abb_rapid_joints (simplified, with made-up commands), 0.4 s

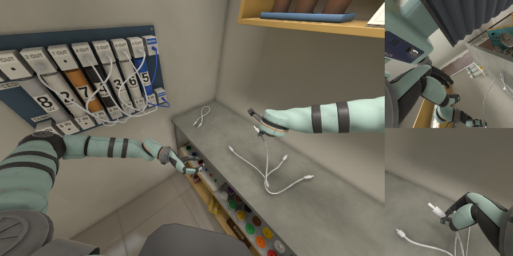R joints 104 58 -112 111 -147 84 -56, 527 -216 1088, 28 20 -94, 56 -83 0, 0, tips 14 32 103, 13 48 105, 6 38 52. L joints 56 61 -83 110 -7 49 -35, 350 35 1070, 42 -89 -16, 87 44 -21, 25, tips 13 -21 104, 18 -59 105, 3 -58 105. Torso joints 363. Base. Head 10 42. Camera 90 15 1499, 71 13 -69, 17 -99 0
T_ROB_R: MoveAbsJ [103.9,57.9,-112.1,111.0,-146.8,83.5,-55.6], v10, fine, tool0;
T_ROB_R: g_MoveTo 0.0;
T_ROB_R: Set_thumb [13.7,32.3,103.3];
T_ROB_R: Set_index [13.4,48.4,104.5];
T_ROB_R: Set_middle [5.6,38.0,52.5];
T_ROB_L: MoveAbsJ [55.8,61.2,-83.1,110.4,-6.6,48.8,-34.9], v10, fine, tool0;
T_ROB_L: g_MoveTo 25.3;
T_ROB_L: Set_thumb [13.1,-20.6,104.2];
T_ROB_L: Set_index [18.2,-58.7,104.9];
T_ROB_L: Set_middle [3.4,-58.2,105.1];
Set_torso [362.7];
Set_base [0.0,0.0,0.0];
Set_head [9.9,41.9];

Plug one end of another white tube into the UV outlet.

T_ROB_R: MoveAbsJ [110.0,68.0,-113.2,119.9,-144.7,85.6,-60.2], v200, fine, tool0;
T_ROB_R: Set_thumb [19.6,69.9,78.2];
T_ROB_R: Set_index [22.5,12.5,79.3];
T_ROB_R: Set_middle [5.5,38.1,52.4];
T_ROB_L: g_MoveTo 25.4;
T_ROB_L: Set_index [18.2,-57.9,105.0];
T_ROB_L: Set_middle [3.4,-57.8,105.2];
